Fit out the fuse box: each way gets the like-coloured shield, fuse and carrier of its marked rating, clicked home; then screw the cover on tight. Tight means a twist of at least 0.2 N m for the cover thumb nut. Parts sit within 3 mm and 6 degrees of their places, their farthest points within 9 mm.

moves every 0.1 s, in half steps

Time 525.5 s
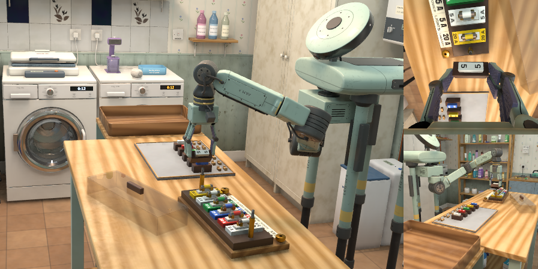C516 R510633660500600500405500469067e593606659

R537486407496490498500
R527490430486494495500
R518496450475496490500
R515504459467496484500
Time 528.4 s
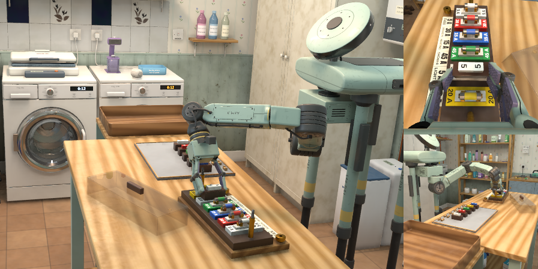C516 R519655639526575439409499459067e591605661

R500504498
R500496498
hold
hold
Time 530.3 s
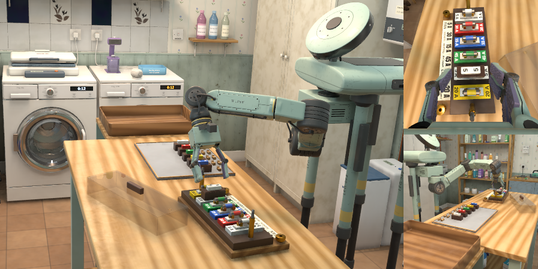C516 R519644640522583448406504465075e594601662

R497462518532520502500
R496466526534520503460
R497470534534520503460
R497478540532522504460
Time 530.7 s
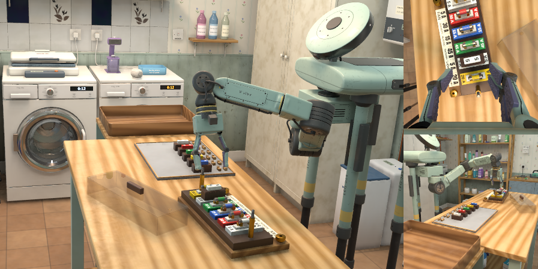C516 R518637646514593467402508480068e596602661

R495486546533524506460
R495492546533522508463
R495498546533522510500
R496500548533522510500
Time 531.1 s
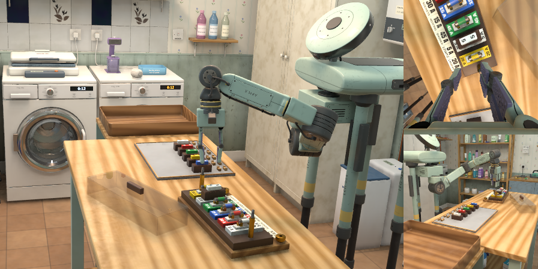C516 R517636655505599487400504498034e598606659

R497504546527522508500
R497504544521522506500
R496508550512526503500e508496501
R495510565506532502500
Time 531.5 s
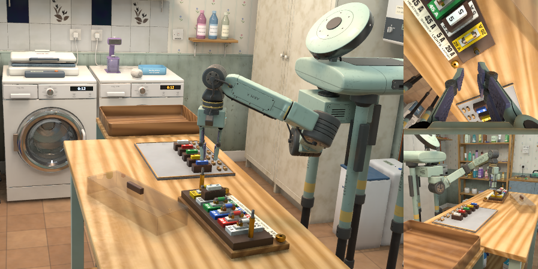C516 R516637665500600499401500516028e600609657

R494510575502536500500
R494510579500540500500
R494510579500540500500
R496510581500542500500
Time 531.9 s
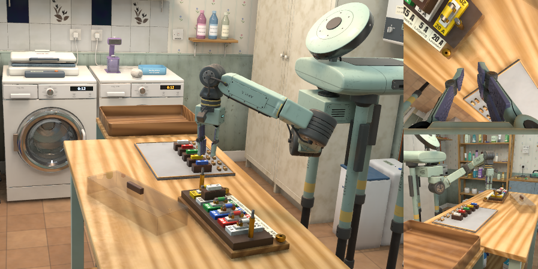C516 R515639682500600499410500543028e597609658

R496510579502540500500
R494512579502540500500
R494512577502540500500
R494510579500540500500
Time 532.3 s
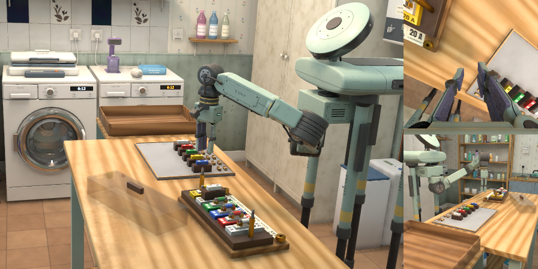C516 R514641698500600500426500567028e591610658

R494512579500540500500
R494514579500540500500
R496520577502540500500
R496524575502540500500e449518510
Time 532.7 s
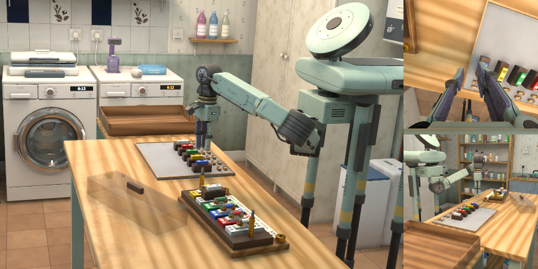C516 R513644714499600500448500585028e582610660

R495536565502538500500
R496544548500536500500
R498544530500526500500
R499534512502514500500
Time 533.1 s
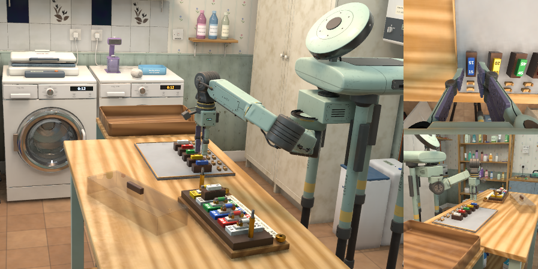C516 R512653723500600499468500595028e574615661

R500522502
hold
hold
R500500500
hold
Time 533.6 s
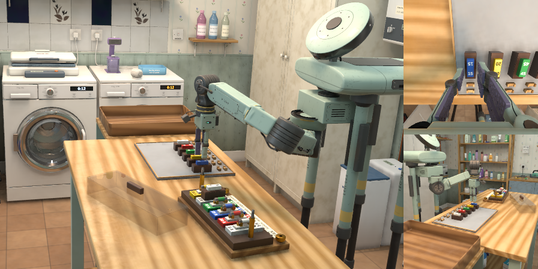C516 R512655723500600501469499595028e574617661

R500512500498500500500
R500526500
R500532500
R500532500
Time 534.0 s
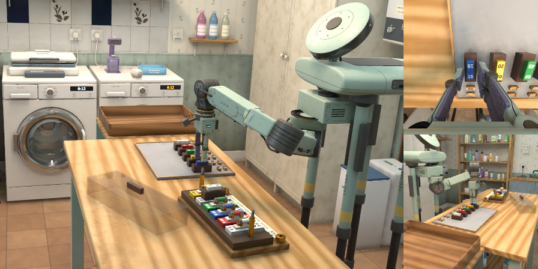C516 R512659723500600500469500595028e574619660

R500520500
hold
hold
R500500500500498500481
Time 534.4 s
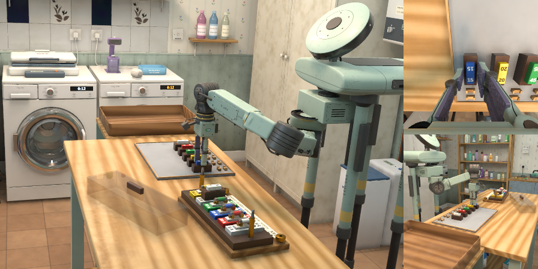C516 R512661723500600500468500595028e574620660

hold
hold
hold
hold
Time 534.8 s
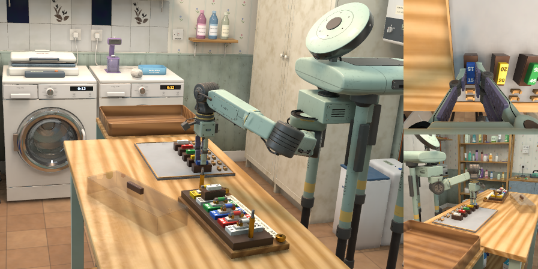C516 R512661723500600500468500595016e574620660

hold
hold
hold
R500498500
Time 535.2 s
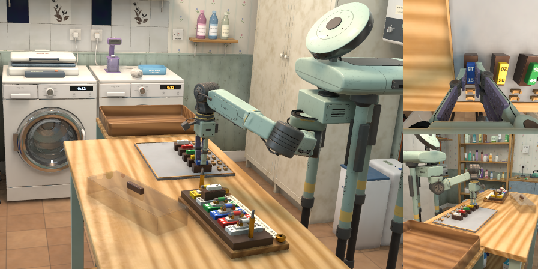C516 R512661723500600500468500595015e574620660

R500488500
R500474498
R503450486
R506428469
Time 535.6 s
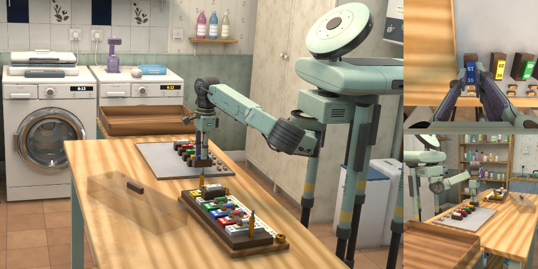C516 R512654721500600500468500595015e574617660

R510424443500498500500e546458499
R512432421e562460495
R515446403500496498500
R516458395e565486489
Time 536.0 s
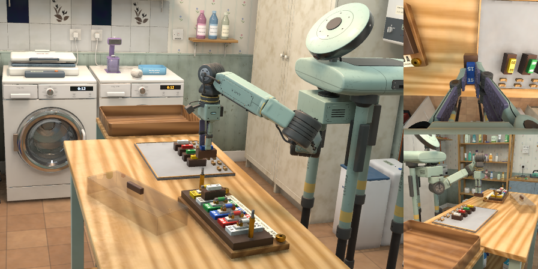C516 R515641704500600500466500594015e585611659

R518468390e570480493
R520472388498498500500e562484495
R518476390
R518480388498496500500e544498497
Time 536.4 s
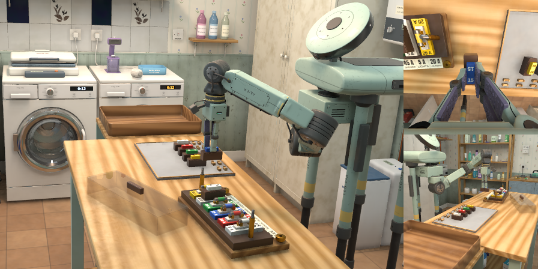C516 R519635682500600500465500594015e598609658

R518480386e546482505
R520478386e538482505
R518480390498498500500
R518482388
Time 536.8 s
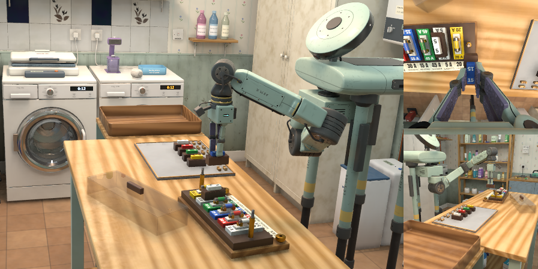C516 R523631659500600500463500593015e605607658

R516482389500496500500
R518480386
R518486388498498500500
R518492386496498500500
